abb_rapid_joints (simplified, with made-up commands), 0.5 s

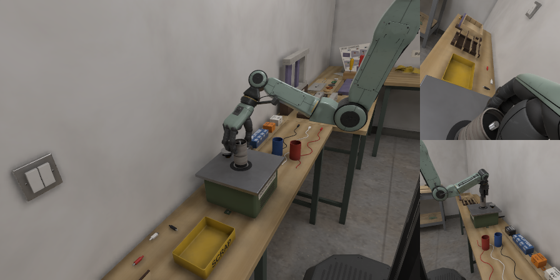R joints -6 9 106 32 -94 -54, 532 165 1015, 0 0 -100, 37 93 0, 45, tips 20 23 149, 30 88 150, 8 87 150, -13 49 72. Torso joints 822. Camera 82 964 1507, 53 -72 -44, -83 -55 -9
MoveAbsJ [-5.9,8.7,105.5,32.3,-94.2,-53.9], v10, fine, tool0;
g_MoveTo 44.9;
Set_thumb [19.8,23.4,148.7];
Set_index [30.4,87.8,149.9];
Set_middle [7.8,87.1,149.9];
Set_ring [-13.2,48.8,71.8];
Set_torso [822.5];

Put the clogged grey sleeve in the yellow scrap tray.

MoveAbsJ [-6.0,11.8,112.0,33.0,-102.2,-48.7], v150, fine, tool0;
g_MoveTo 30.0;
Set_thumb [22.3,52.3,141.6];
Set_index [28.9,72.6,146.7];
Set_middle [7.2,73.2,145.5];
Set_ring [-13.2,51.0,68.0];
